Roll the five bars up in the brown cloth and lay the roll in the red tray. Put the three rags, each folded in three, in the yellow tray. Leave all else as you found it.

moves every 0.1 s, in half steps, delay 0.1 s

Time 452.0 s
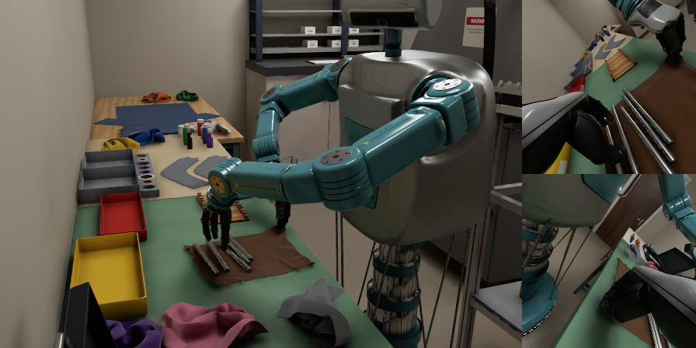C519 R513647579501600494523494403000t511553619i521545622m503558626e513579672 L471639535500600501547501412051t515486625i522420626m504420626e534577466

L445522493t500506500i500494500m500494500
L456530488500502502500t500507500i500493500m500493500
L473534490
L486532495
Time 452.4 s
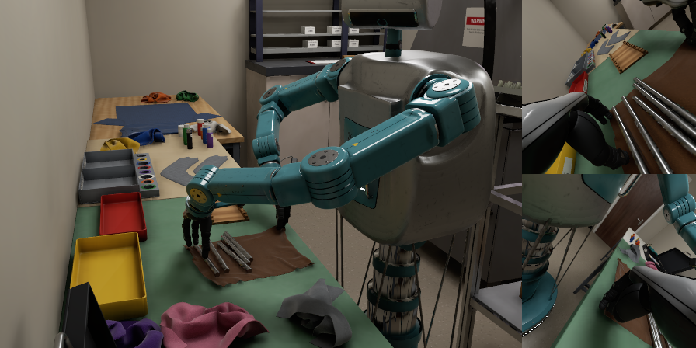C519 R513647579501600494523494403000t511553619i521545622m503558626e513579672 L460644533500600502546502411065t515493625i522413626m504413626e530580476

L493522498
L498514499
hold
hold
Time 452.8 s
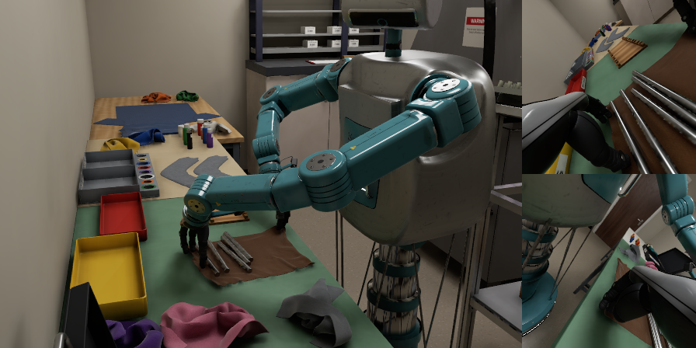C519 R513647579501600494523494403000t511553619i521545622m503558626e513579672 L459648533500600502546502411069t515496625i522411626m504411626e530583480

hold
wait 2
L502500501
L505500503e499492496
L509500504
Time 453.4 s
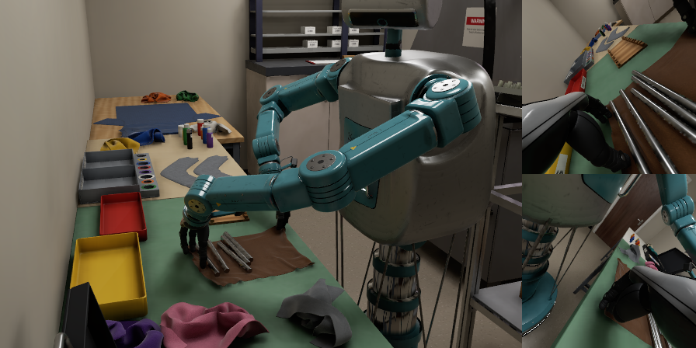C519 R513647579501600494523494403000t511553619i521545622m503558626e513579672 L459648533499600501546502411069t515496625i522411626m504411626e530583479

L511498504
L514500505
L512500505
L512500505
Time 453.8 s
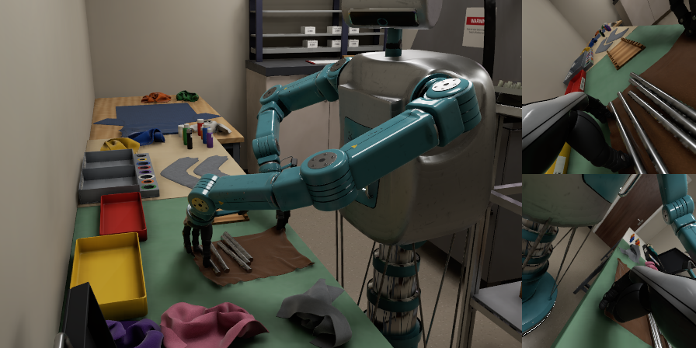C519 R513647579501600494523494403000t511553619i521545622m503558626e513579672 L461648534499600501546502411069t515496625i522411626m504411626e530581477

L514498507i499499500
L514500507
L512500505
L512502505
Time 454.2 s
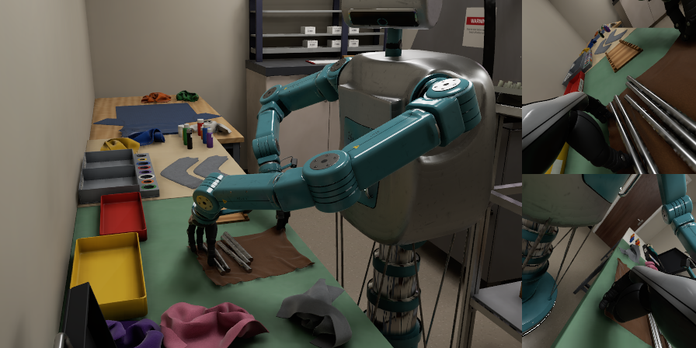C519 R513647579501600494523494403000t511553619i521545622m503558626e513579672 L464647535499600501546502411070t514496625i521411626m504411626e531581475

L514502505t501496500i500502500m500502499
L514502505t501492500i500505500m500503499
L512500505t501492500i500506500
L512500505m500503500
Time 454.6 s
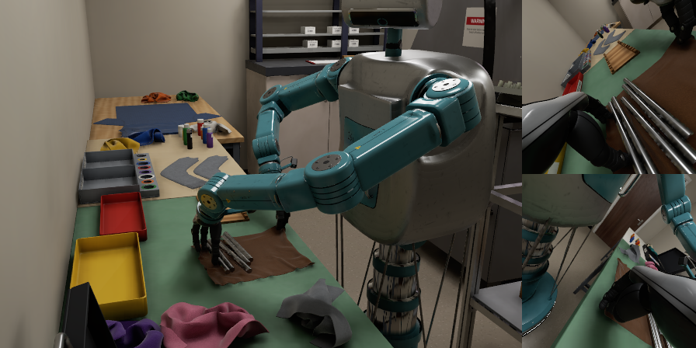C519 R513647579501600494523494403000t511553619i521545622m503558626e513579672 L466648536499600501546501411065t514493625i520412626m504413625e532581474

L512500505i501503500m500504500
L514500505
L514500507t501500500m500503500
L514500505i500502500
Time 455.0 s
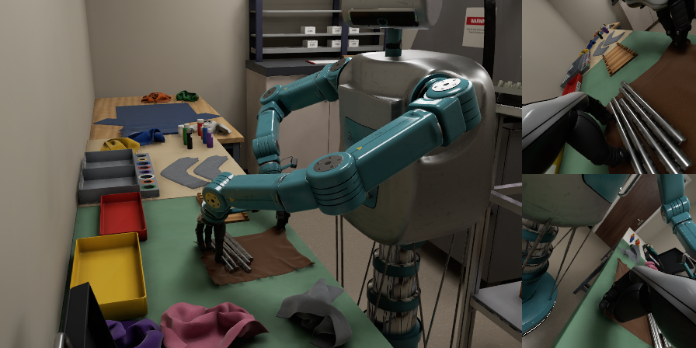C519 R513647579501600494523494403000t511553619i521545622m503558626e513579672 L469647537499600501546502411056t514488625i521416626m504417625e533581472

L514500505
L512502505
L507502504
Lt501500500
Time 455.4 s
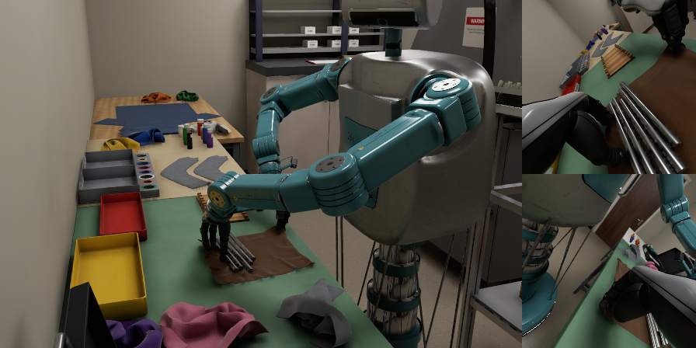C519 R513647579501600494523494403000t511553619i521545622m503558626e513579672 L471647538499600501546502411055t514488625i521417626m504418625e534581471

hold
hold
hold
hold
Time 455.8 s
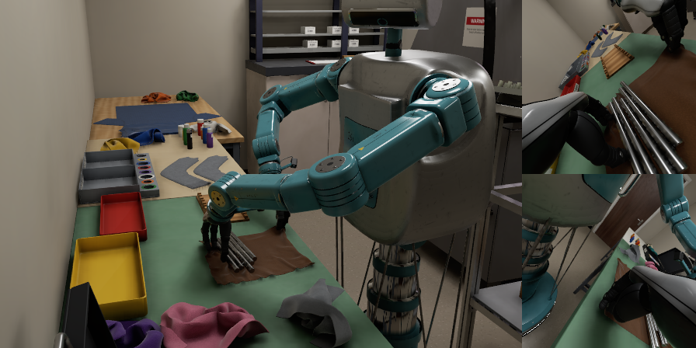C519 R513647579501600494523494403000t511553619i521545622m503558626e513579672 L472648539499600501546502411055t514488625i521418626m504418625e534581471

L500498500
L500496500
L496488499
L494480499
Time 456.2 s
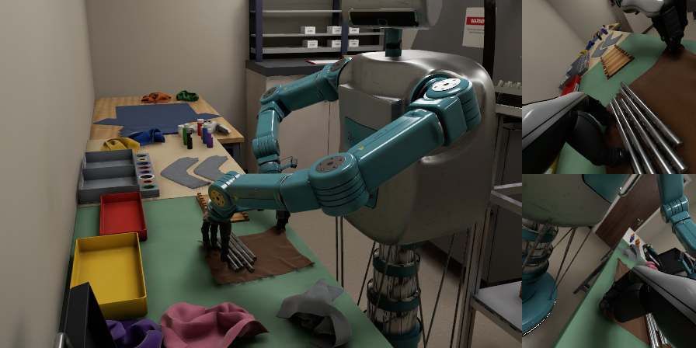C519 R513647579501600494523494403000t511553619i521545622m503558626e513579672 L472647539499600501546502411055t514489625i521418626m504418625e534581471

L495474503498500499500t500502500i500498500m500499501
L499470513495500497500t500502500m500498501
L504474534491502496500t500504500i500496500m500496500e477470522
L509480553486504493500t500499500i500501500m500500499
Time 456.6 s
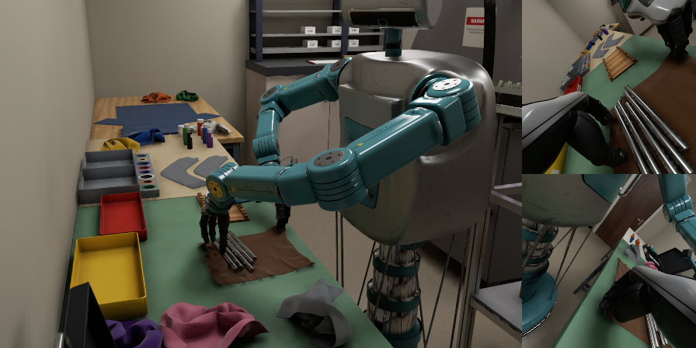C519 R513647579501600494523494403000t511553619i521545622m503558626e513579672 L471642540500600500546500411058t515490625i521417626m504417626e532578471

L511488573481504490500m500501500
L514494585477506489500m500503500
L515498589475506490500t500499500i501500500m501500500
L516502583477504491500t500492500i500505500m500502500e482500603
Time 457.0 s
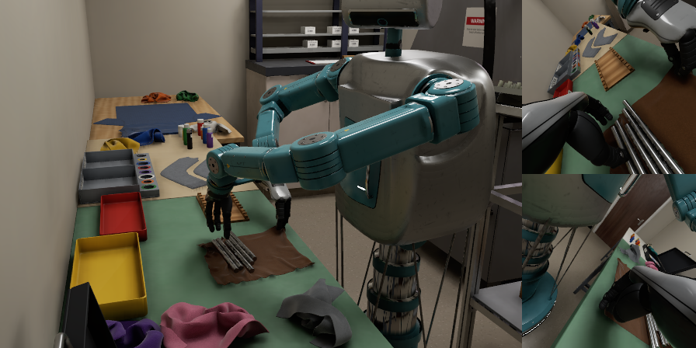C519 R513647579501600494523494403000t511553619i521545622m503558626e513579672 L474639554507599486542485411057t515489625i521417626m504417625e524573485

L512512565484504494500t500498500i500502500m500502500e494512586
L508520543488504495500t500496500i500505500m500505500e502518567
L504526524493502498500t500495500i500504500m500502500
L503528512t501487498i500508499m500504499
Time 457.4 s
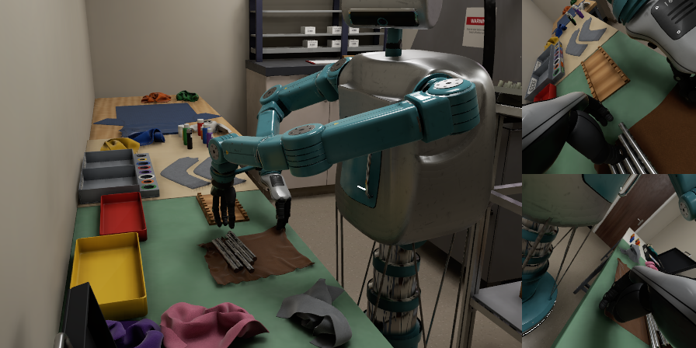C519 R513647579501600494523494403000t511553619i521545622m503558626e513579672 L476641567512596473538470412050t515485625i521420626m504420625e522574504

L501522504500500500500t500499500i500502500m500501500
L500512500t500504500i500498500m500501500
hold
L500502500t500503500i500498500
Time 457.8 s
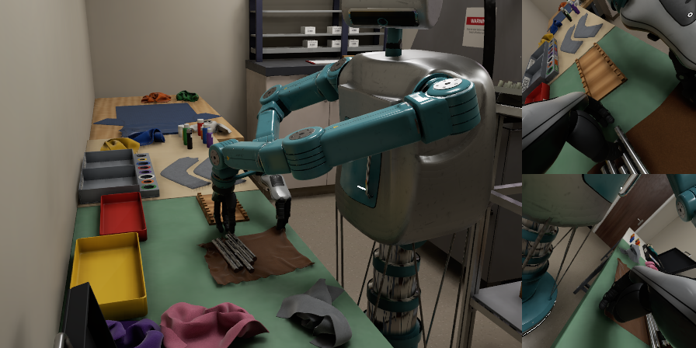C519 R513647579501600494523494403000t511553619i521545622m503558626e513579672 L477646569513595472538469413042t515480624i521425625m504422625e523577507

hold
hold
hold
L501500498
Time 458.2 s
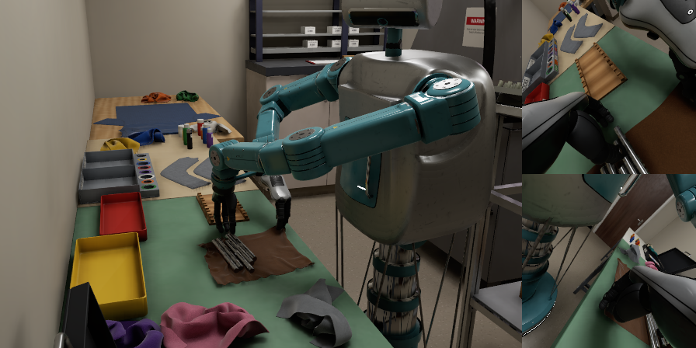C519 R513647579501600494523494403000t511553619i521545622m503558626e513579672 L477646569512595472538469413046t515483624i521423625m504422625e523577507

L504500493
L506498490
L506498490
L507500488
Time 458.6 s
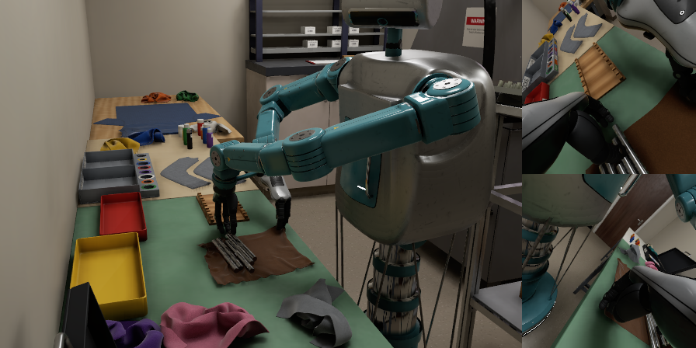C519 R513647579501600494523494403000t511553619i521545622m503558626e513579672 L477646568512595472538469413046t515483624i521423625m504422625e523577505

L507500486
L507498488
L505500486e503510485
L505500486e505514486
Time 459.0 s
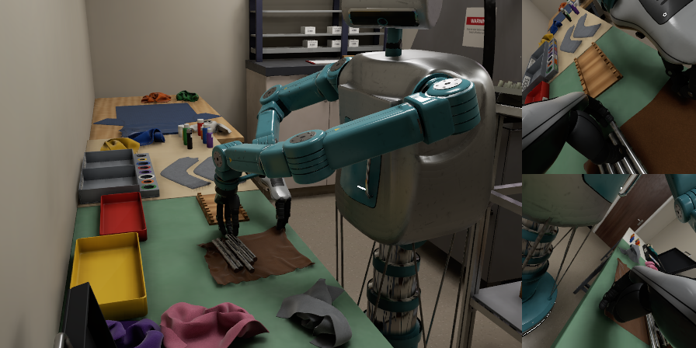C519 R513647579501600494523494403000t511553619i521545622m503558626e513579672 L479646565512595472538470413046t515483624i521422625m504422625e523577501

L507500486e505510485
L505500486i500501500
L505500488
L505500486
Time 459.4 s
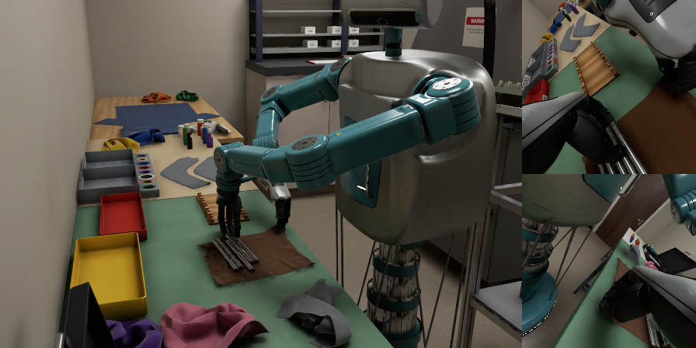C519 R513647579501600494523494403000t511553619i521545622m503558626e513579672 L480646562512595472538470413046t515483624i521422625m504422625e524579498

L507500486
L507500486
L507500486m500501500
L505500486
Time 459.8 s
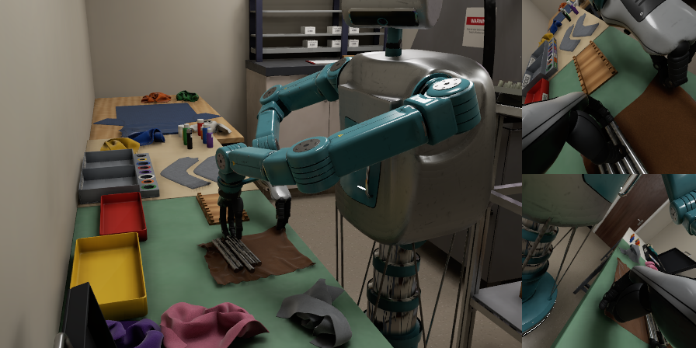C519 R513647579501600494523494403000t511553619i521545622m503557626e513579672 L481646559512595472538470413046t515483624i521422625m504422625e525579494

L505500486
L507500486
L507500486
L505500486
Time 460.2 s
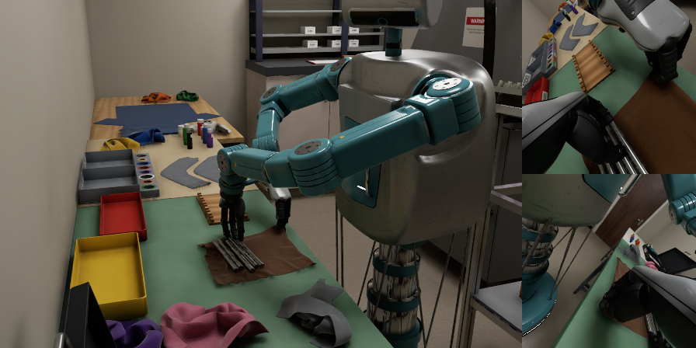C519 R513647579501600494523494403000t511553619i521545622m503557626e513579672 L483646556512595472538470413046t515483624i521422625m504422625e525579491

L502500491m500501500
L501500498
Lm500502500
hold
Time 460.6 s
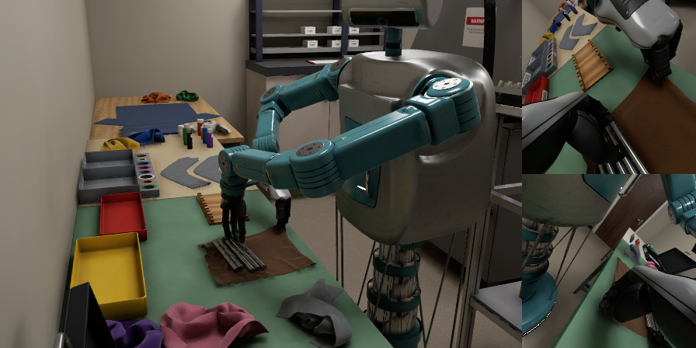C519 R513647579501600494523494403000t511553619i521545622m503557626e513579672 L483646555512595472538470413046t515483624i521423625m504422625e526580489

hold
hold
hold
hold
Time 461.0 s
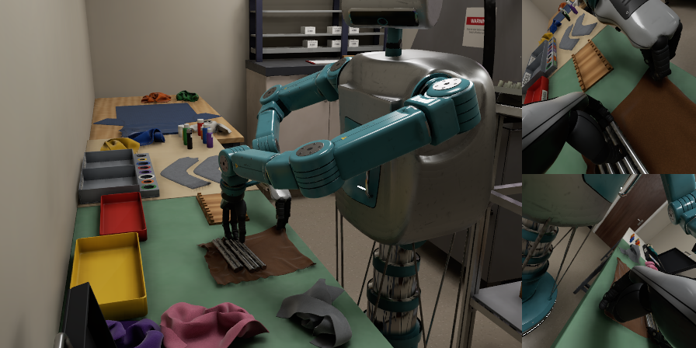C519 R513647579501600494523494403000t511553619i521545622m503557626e513579672 L483646555512595472538469413045t515483624i521423625m504423625e526580489

hold
L499498502m500500501
L495496505
L487492513m500499500
L480490519
L472492519
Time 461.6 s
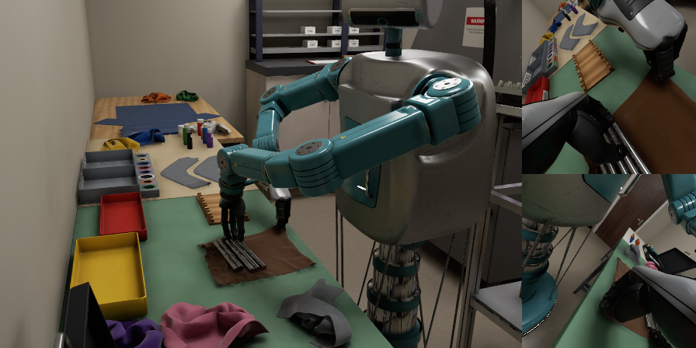C519 R513647579501600494523494403000t511553619i521545622m503557626e513579672 L482645556512595472538469413045t515483624i521423625m504423626e525579491

L467494516
L464498511
L465504506
L469508499
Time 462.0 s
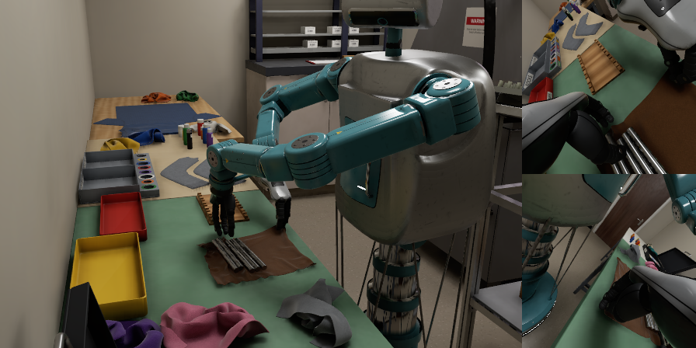C519 R513647579501600494523494403000t511553619i521545622m503557626e513579672 L475644559513595472538469413045t515483624i521423625m504423626e524578499

L476508493
L485508489
L495506489
L501502487
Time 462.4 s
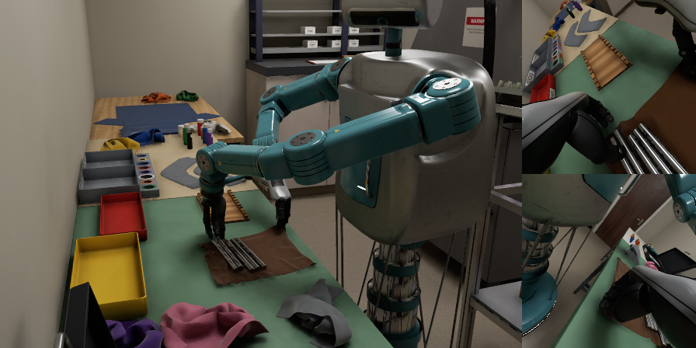C519 R513647579501600494523494403000t511553619i521545622m503557626e513579672 L470645558513595472538469413045t515483624i521423625m504423626e524578504

L503500487
L505500485
L507500486
L507500486
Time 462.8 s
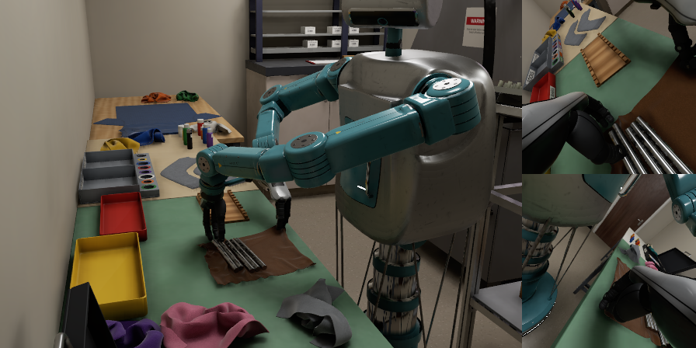C519 R513647579501600494523494403000t511553619i521545622m503557626e513579672 L471645556512595472538470413045t515483624i521423625m504423626e524578501

L506502484
L506502484
L506500484
L507500486
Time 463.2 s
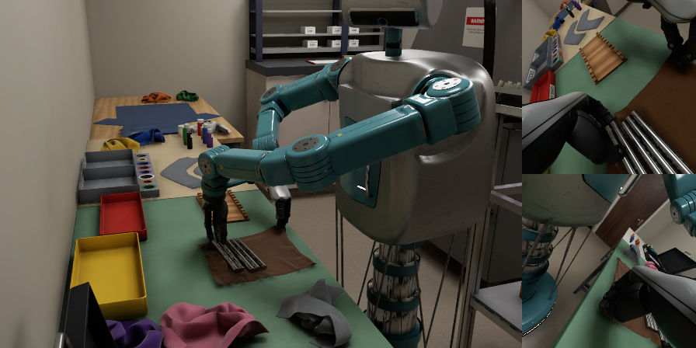C519 R513647579501600494523494403000t511553619i521545622m503557626e513579672 L472646552512595472538470413046t515483624i521423625m504422626e524579496

L505500486
L504500491
hold
hold
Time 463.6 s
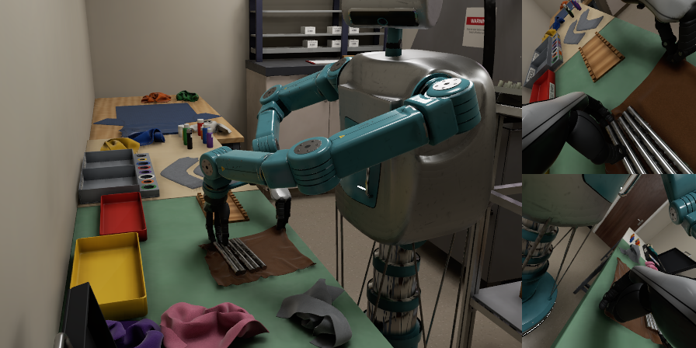C519 R513647579501600494523494403000t511553619i521545622m503557626e513579672 L473645550512595472538470413046t515483624i521423625m504422626e525579493

Lm500501499
hold
L499496502e494490501
L499492502m500501500
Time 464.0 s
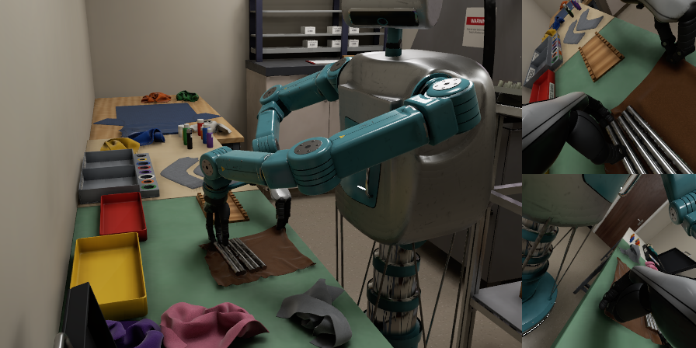C519 R513647579501600494523494403000t511553619i521545622m503557626e513579672 L473646550512595472538469413046t515483624i521423625m504423625e525579493

L496480501
L497468497
L499456480502498501500
L502452456507494502500t500499500i500501500
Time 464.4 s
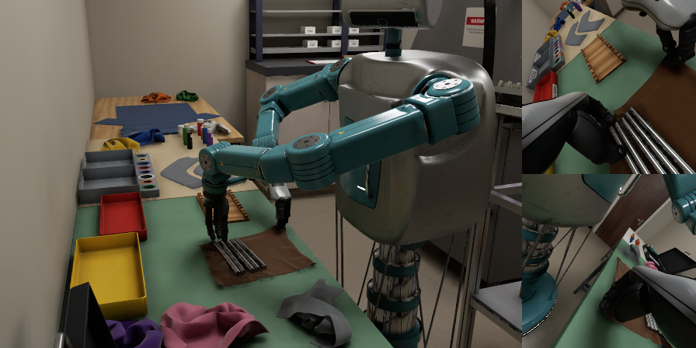C519 R513647579501600494523494403000t511553619i521545622m503557626e513579672 L473641550512595472538469413045t515483624i521423625m504423625e524576492

L506462433512490505500
L509474416516488508500t500498500i500502500m500501500
L511486407521484509500t500496500i500503500
L512492405523482511500t500498500i500502500
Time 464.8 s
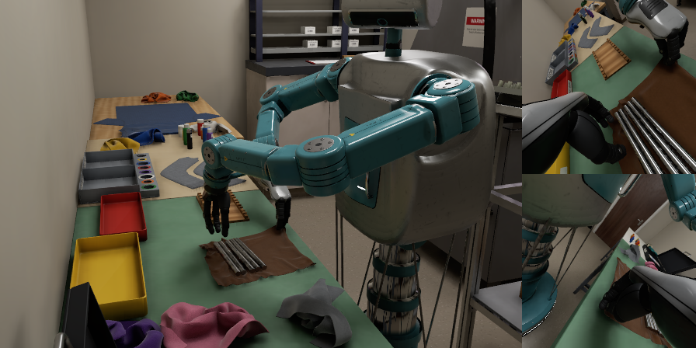C519 R513647579501600494523494403000t511553619i521545622m503557626e513579672 L473633537509598480545478413044t515483624i521424625m504424625e529575475

L511496409521484511500t500497500i500502500e567508410
L509496420519486510500t500501500i500499500m500501500
L507498445512490507500t500501500i500499500
L503500470507496504500i500499500
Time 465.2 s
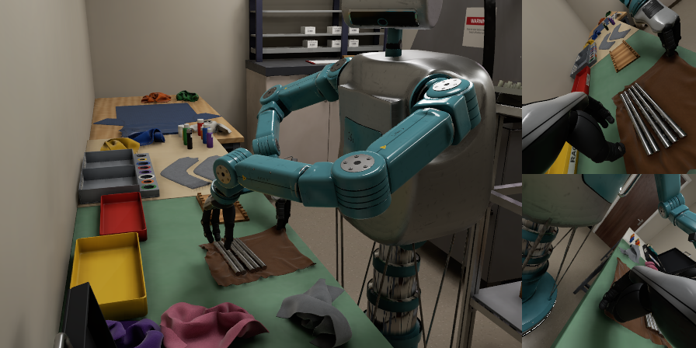C519 R513647579501600494523494403000t511553619i521545622m503557626e513579672 L476632518502600497556496417039t515480624i521426625m504425625e543577455

L500500490502498501500
hold
hold
hold
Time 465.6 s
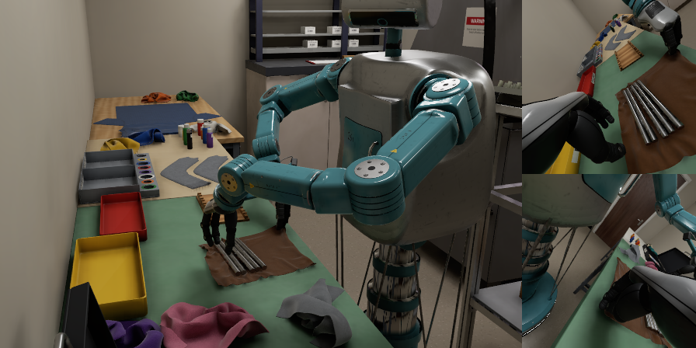C519 R513647579501600494523494403000t511553619i521545622m503557626e513579672 L476632515500600500558500419041t515481624i521425625m504425625e546578452

hold
hold
Rt507513493i499492495m502489494
Rt506502500i500500499m501493497
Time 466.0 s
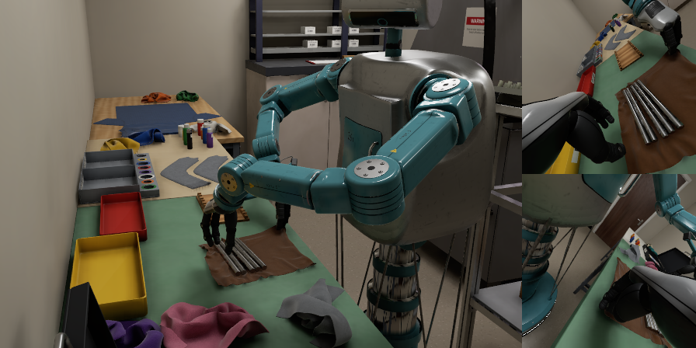C519 R513647579501600494523494403000t511553619i521545622m503557626e513579672 L476632515500600500558500419041t515481624i521425625m504425625e546578452

Rt505488505i501509503m501498499
Rt505483506i501511504m500499499
Rt506480506i501513504m501499499
Rt507479506i500512503
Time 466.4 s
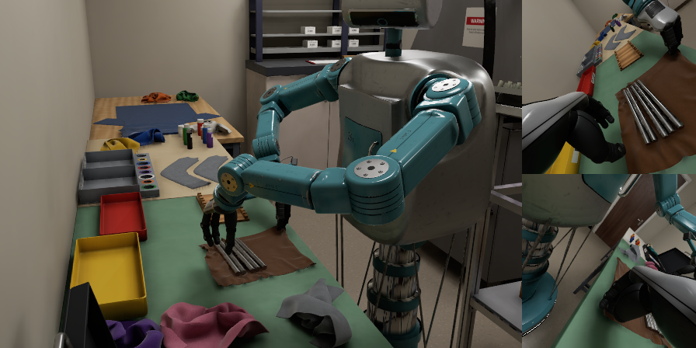C519 R513647579501600494523494403000t510551620i521550623m504558626e513579672 L476632515500600500558500419041t515481624i521425625m504425625e546578452

Ri500506501
Rt500499500i500499500
Rt499500499i500500499m500503500
Rt498501499
